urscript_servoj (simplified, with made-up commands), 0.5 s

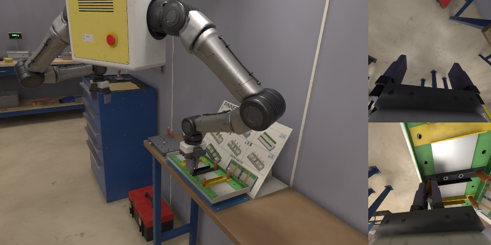R joints -7 56 -65 124 14 -69 11, 125 -254 79, 0 0 -100, 87 -50 0, 12. L joints -27 45 7 126 43 -94 20, 265 411 210, 0 0 -100, 0 -100 0, 94. Torso joints 633. Base. Camera -724 -710 625, 81 48 -35, 52 -85 3
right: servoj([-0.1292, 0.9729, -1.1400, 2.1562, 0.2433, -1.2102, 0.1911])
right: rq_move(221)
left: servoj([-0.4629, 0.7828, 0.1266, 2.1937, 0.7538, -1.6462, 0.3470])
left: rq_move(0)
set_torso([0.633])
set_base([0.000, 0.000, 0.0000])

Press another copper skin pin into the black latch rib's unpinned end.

right: servoj([-0.1296, 0.9639, -1.1415, 2.1336, 0.2403, -1.1964, 0.1867])
right: rq_move(254)
set_base([0.000, 0.000, -0.0001])
